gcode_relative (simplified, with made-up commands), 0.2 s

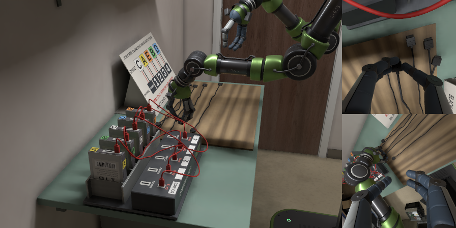R 473 27 322, 27 27 -93, -52 -77 -37, 31, tips 0 -25 145, 12 24 147, -12 24 147. L 630 177 65, -2 6 -100, 95 -31 -4, 11, tips 0 13 142, 12 -8 146, -12 -21 145. Base. Camera 316 1422 690, 24 -87 -43, -96 -26 -2

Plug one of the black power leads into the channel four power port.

T1 G91 G1 X0.0 Y0.0 Z0.0 A0.0 B0.0 C0.0 S31.9
T2 G91 G1 X0.0 Y0.0 Z0.0 A0.0 B0.0 C0.0 S0.0
T2 M100 (thumb) 0.0 1.2 3.9
T2 M100 (index) 0.0 1.0 1.1
T2 M100 (middle) 0.0 6.6 1.0
